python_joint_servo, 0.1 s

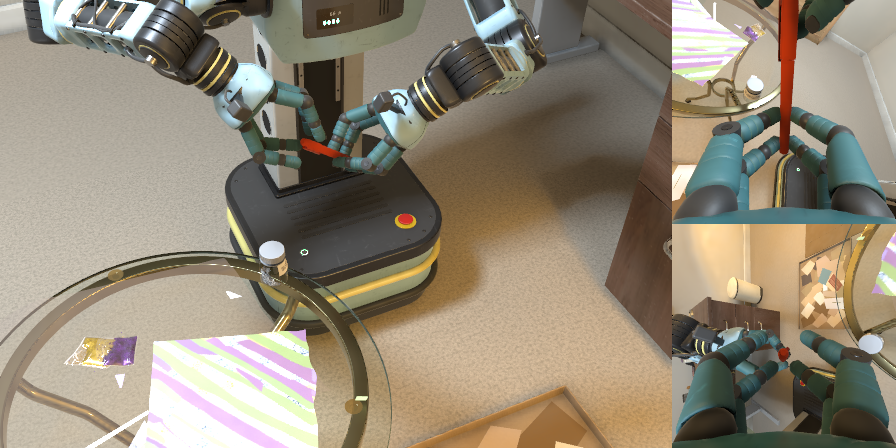R joints -40 104 59 104 131 -65 122, 498 -251 847, 37 63 -68, 1 -73 -68, 33, tips 19 -24 131, 19 24 131, -19 14 129, -19 -14 128. L joints 68 -5 -44 69 -94 85 -105, 467 -177 772, -22 -76 -61, -91 -6 40, 3, tips 18 11 131, 19 -8 129, -19 -9 129, -19 10 131. Torso joints 367. Camera 1339 -566 1550, -66 29 -69, 40 92 0
right.servo_j([-0.698, 1.818, 1.027, 1.813, 2.291, -1.128, 2.132])
right.gripper.move(0.033)
right.move_thumb(0.019, -0.024, 0.131)
right.move_index(0.019, 0.024, 0.131)
right.move_middle(-0.019, 0.014, 0.129)
right.move_ring(-0.019, -0.014, 0.128)
left.servo_j([1.184, -0.085, -0.772, 1.202, -1.635, 1.480, -1.824])
left.gripper.move(0.003)
left.move_thumb(0.018, 0.011, 0.131)
left.move_index(0.019, -0.008, 0.129)
left.move_middle(-0.019, -0.009, 0.129)
left.move_ring(-0.019, 0.010, 0.131)
torso.move(0.367)

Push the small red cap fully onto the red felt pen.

right.servo_j([-0.701, 1.826, 1.038, 1.808, 2.302, -1.108, 2.056])
right.gripper.move(0.031)
right.move_thumb(0.019, -0.023, 0.131)
right.move_index(0.019, 0.023, 0.131)
right.move_middle(-0.019, 0.021, 0.130)
right.move_ring(-0.019, -0.021, 0.130)
left.servo_j([1.126, -0.063, -0.735, 1.253, -1.621, 1.424, -1.703])
left.gripper.move(0.000)
left.move_thumb(0.018, -0.011, 0.119)
left.move_index(0.019, 0.026, 0.104)
left.move_middle(-0.019, 0.025, 0.105)
left.move_ring(-0.019, -0.024, 0.108)
